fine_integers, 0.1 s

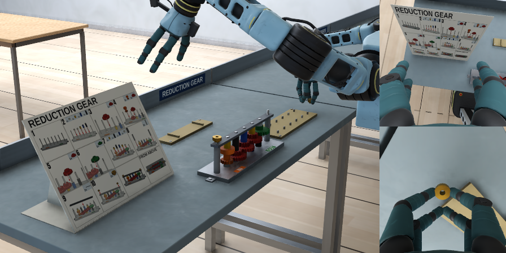R 514 -489 48, 0 0 -100, -71 71 0, 18, tips 19 -17 130, 19 17 130, -19 6 127, -19 -5 126. L 487 464 402, 47 6 -88, 13 -99 0, 112, tips 19 66 131, 19 -66 131, -19 -66 131, -19 66 131. Base. Camera -384 1598 733, 54 -77 -34, -82 -57 0
51410,-48927,4818,12038,-29004,-39,1820,1873,-1731,12996,1857,1709,13046,-1857,603,12662,-1857,-539,12646,48745,46427,40226,-30099,-2036,-7526,11170,1857,6609,13105,1857,-6611,13103,-1857,-6610,13103,-1857,6612,13102,0,0,0

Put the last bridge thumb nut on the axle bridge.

51245,-46468,5544,12413,-28836,-49,352,1856,-346,12461,1857,-495,12046,-1857,-413,12123,-1857,472,12131,48723,46423,40235,-30107,-2040,-7541,11170,1857,6609,13105,1857,-6611,13103,-1857,-6610,13103,-1857,6612,13102,-11,2,-1
